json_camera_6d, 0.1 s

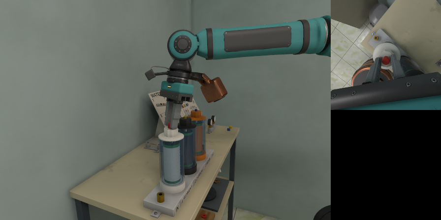R 17 39 634, -15 98 13, -48 -18 86, 25. Camera 421, -3 -97 -23
{"arm": {"position": [0.017, 0.039, 0.634], "rotation": [-0.866, -0.065, -0.495, -0.478, -0.181, 0.860], "gripper": 0.025}}

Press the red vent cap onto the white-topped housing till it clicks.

{"arm": {"position": [0.017, 0.036, 0.634], "rotation": [-0.865, -0.070, -0.496, -0.478, -0.182, 0.859], "gripper": 0.032}}
